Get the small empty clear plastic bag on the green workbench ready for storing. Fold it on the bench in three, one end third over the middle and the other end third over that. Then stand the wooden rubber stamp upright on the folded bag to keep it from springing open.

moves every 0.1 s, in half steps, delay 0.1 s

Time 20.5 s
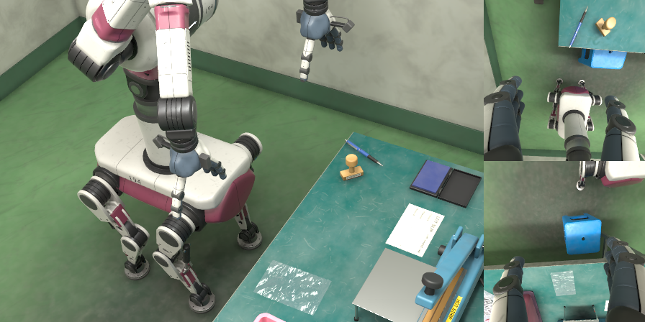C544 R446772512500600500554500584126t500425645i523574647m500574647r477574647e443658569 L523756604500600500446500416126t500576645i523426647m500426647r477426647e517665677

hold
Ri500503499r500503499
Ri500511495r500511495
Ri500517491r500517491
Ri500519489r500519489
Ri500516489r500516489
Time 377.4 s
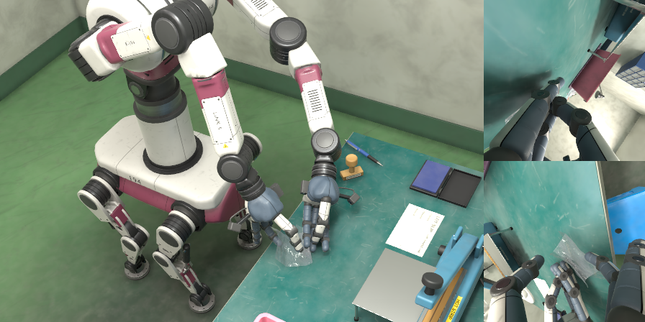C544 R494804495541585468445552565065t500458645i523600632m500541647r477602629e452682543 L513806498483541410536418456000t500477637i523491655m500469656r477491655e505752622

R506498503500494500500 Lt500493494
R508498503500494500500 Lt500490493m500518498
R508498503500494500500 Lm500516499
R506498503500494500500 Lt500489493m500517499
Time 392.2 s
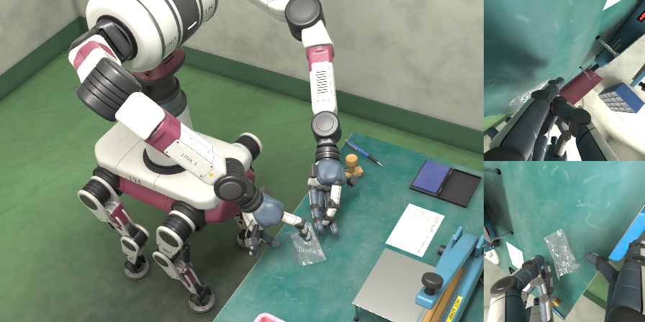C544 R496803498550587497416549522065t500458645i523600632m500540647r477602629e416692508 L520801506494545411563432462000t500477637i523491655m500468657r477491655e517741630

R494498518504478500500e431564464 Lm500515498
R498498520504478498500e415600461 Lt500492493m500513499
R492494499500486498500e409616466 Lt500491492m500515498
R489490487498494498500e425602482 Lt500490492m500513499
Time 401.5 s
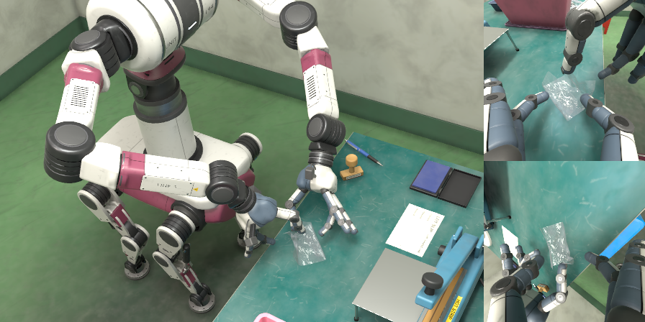C544 R493801499551586505414550508065t500458645i523600632m500540647r477602629e390722498 L508805507474559423408509538050t500535645i523402633m500468647r477398630e513743626

L503516506
L503514506
L502512504
hold
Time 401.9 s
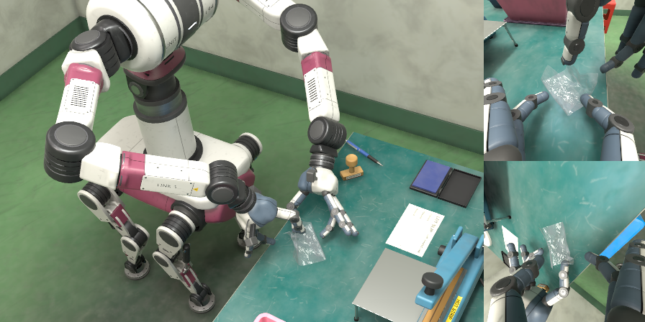C544 R493801499551586505414550508065t500458645i523600632m500540647r477602629e390722498 L509808508474559423408509538050t500535645i523402633m500468647r477398630e513745626

L500502500
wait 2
L500504500
L500506500
L502508500
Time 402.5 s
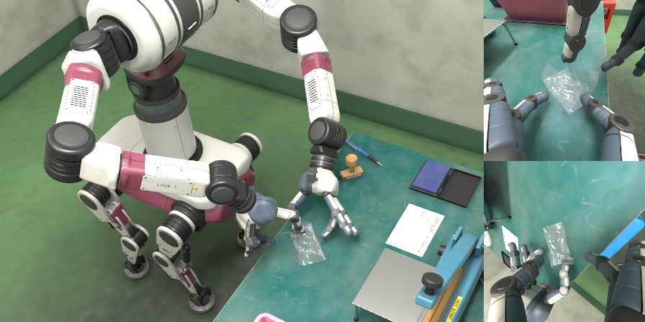C544 R493801499551586505414550508065t500458645i523600632m500540647r477602629e390722498 L509809508474559423408509538050t500535645i523402633m500468647r477398630e512746626

L502510500
L502510500
L500510502
hold
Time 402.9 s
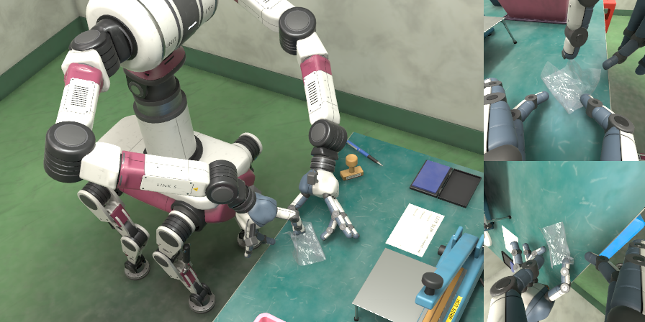C544 R493801499551586505414550508065t500458645i523600632m500540647r477602629e390722498 L509811508474559423408509538049t500535645i523402633m500468647r477398630e511748626

L502508500
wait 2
Ri500502498
Rt500495502i500499501m500505501r500496503 L502508498500500498500
Rt500484503i500490507m500515502r500488509
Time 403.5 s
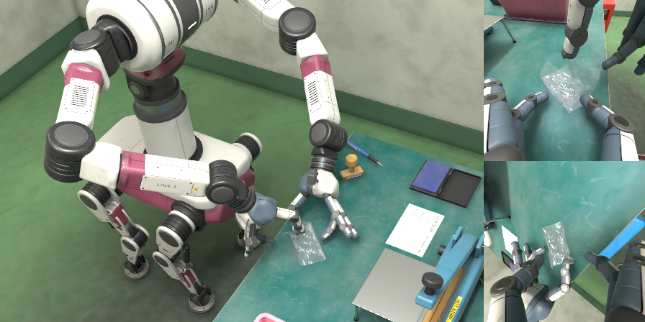C544 R493801499551586505414550508065t500458645i523600632m500540647r477602629e390722498 L509811508474559423408508538049t500534645i523402633m500468647r477398630e511748626

Rt500475502i500481511m500522501r500481513
Rt500473499i500482511m500527499r500477513
Rt500480498i500485508r500482509
Rt500488497i500491504m500511498
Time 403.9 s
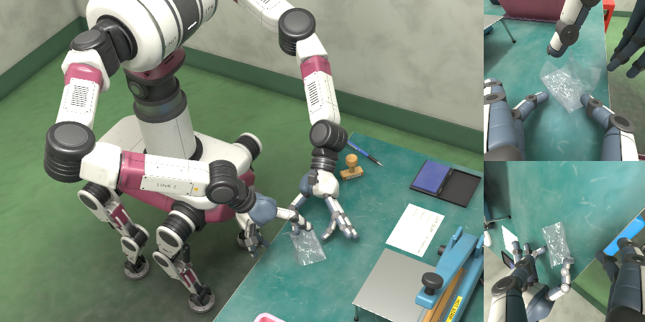C544 R493801499551586505414550508109t500436648i523583643m500563649r477584642e390722498 L509811508473559424408508538050t500535645i523402633m500468647r477398630e511748626

hold
hold
L502506500
L502504500
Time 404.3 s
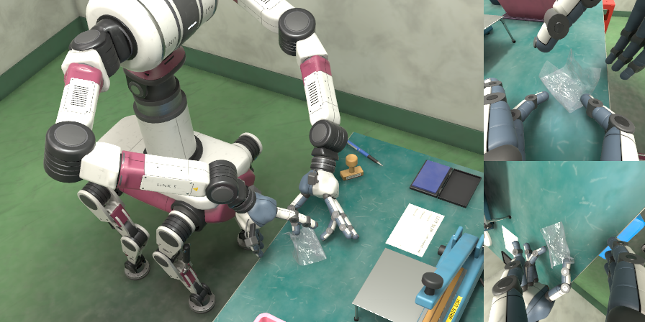C544 R493801499551586505414550508126t500425645i523574647m500573647r477574646e390722498 L509811508473559424408508538050t500535645i523402633m500468647r477398630e511748626

L502502500
hold
Lt500499501
L502502500
